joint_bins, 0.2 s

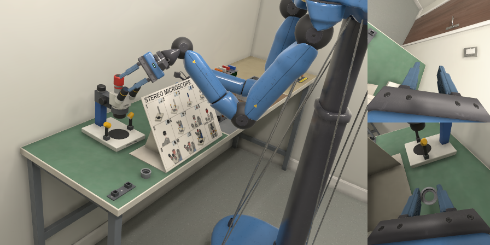R joints 12 -1 97 43 -68 115, 548 -169 93, 56 53 -64, 72 -70 5, 39. L joints -10 20 115 -30 -85 -93, 650 229 350, 75 37 -54, 64 -21 74, 43. Torso joints 740. Base. Camera 375 1450 857, 5 -89 -46, -99 -11 11

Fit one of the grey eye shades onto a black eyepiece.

125 133 154 120 112 138 78 128 128 128 128 128 128 116 128 128 128 128
